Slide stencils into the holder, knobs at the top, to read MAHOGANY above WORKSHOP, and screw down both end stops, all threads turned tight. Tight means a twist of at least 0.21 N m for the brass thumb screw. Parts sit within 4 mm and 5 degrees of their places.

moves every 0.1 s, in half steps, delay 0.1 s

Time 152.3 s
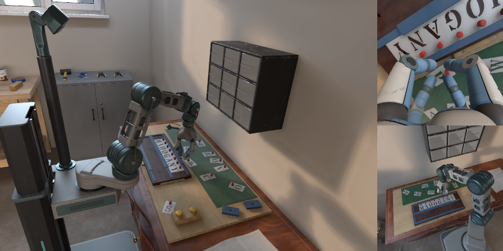C525 R501671535492600497584509554026t500478658i523500657m500522657r477500658e460578488

R512500559497604492500
R514500566497602490500
R515500569499600491500
R512504570501594492500
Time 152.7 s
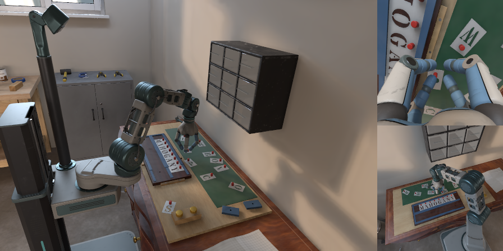C525 R504671548496600499598503483025t500478658i523500657m500522657r477500658e462580497

R514510566500582494500
R510520549500554496500
R506526528501528498500
R503518510503512499500
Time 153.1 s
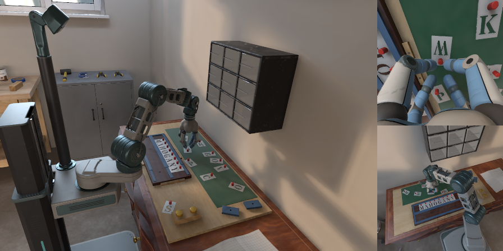C525 R507674560500600499578500437025t500478658i523500657m500522657r477500658e464582508

hold
hold
hold
R498518499
